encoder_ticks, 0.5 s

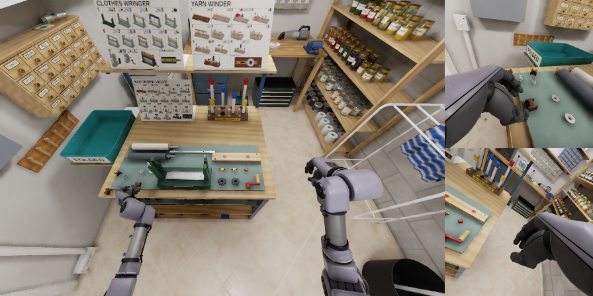R joints 13 21 126 13 -98 17, 490 -356 291, 5 -2 -100, 99 -14 5, 16, tips 15 31 124, 22 63 125, 5 62 125, -11 40 66, -27 38 59. L joints 0 15 81 -34 -52 125, 508 482 70, 65 2 -76, 3 -100 0, 37, tips 15 -21 124, 23 -73 126, 5 -73 125, -11 -40 66, -27 -38 59. Torso joints 649. Base. Head 0 55. Camera 232 0 852, 57 0 -82, 0 -100 0
2194,2292,3482,2201,928,2245,16,15,31,124,22,63,125,5,62,125,-11,40,66,-27,38,59,2043,2218,2968,1656,1458,3474,37,15,-21,124,23,-73,126,5,-73,125,-11,-40,66,-27,-38,59,649,0,0,2048,2049,2674

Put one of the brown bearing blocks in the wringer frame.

2193,2293,3484,2202,928,2245,16,15,31,125,21,62,125,5,62,126,-11,40,66,-27,38,59,2107,2210,2861,1630,1498,3498,38,14,-21,124,23,-73,126,5,-73,125,-11,-40,67,-27,-38,60,649,0,0,2048,2049,2674
